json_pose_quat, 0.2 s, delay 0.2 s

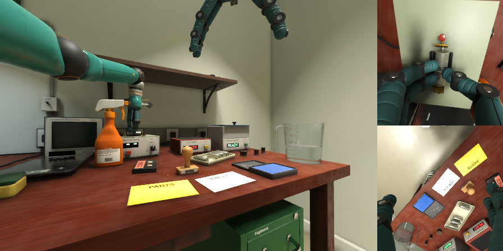R 437 41 294, 0 0 -100, 0 100 0, 126, tips 0 -75 146, 12 74 147, -12 74 147. L 667 476 119, 4 8 -100, -54 -84 -9, 4, tips 0 11 143, 12 -10 145, -12 -11 145. Camera 169 31 132, 94 34 1, 34 -94 0
{"right": {"position": [0.437, 0.041, 0.294], "rotation": [0.001, 0.000, 1.000, 0.000], "gripper": 0.126, "thumb": [0.000, -0.075, 0.146], "index": [0.012, 0.074, 0.147], "middle": [-0.012, 0.074, 0.147]}, "left": {"position": [0.667, 0.476, 0.119], "rotation": [0.044, -0.958, 0.282, -0.009], "gripper": 0.004, "thumb": [0.000, 0.011, 0.143], "index": [0.012, -0.010, 0.145], "middle": [-0.012, -0.011, 0.145]}}

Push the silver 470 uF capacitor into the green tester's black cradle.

{"left": {"position": [0.659, 0.461, 0.131], "rotation": [0.069, -0.956, 0.286, -0.003], "gripper": 0.012, "thumb": [0.000, 0.015, 0.145], "index": [0.012, -0.014, 0.147], "middle": [-0.012, -0.013, 0.146]}}
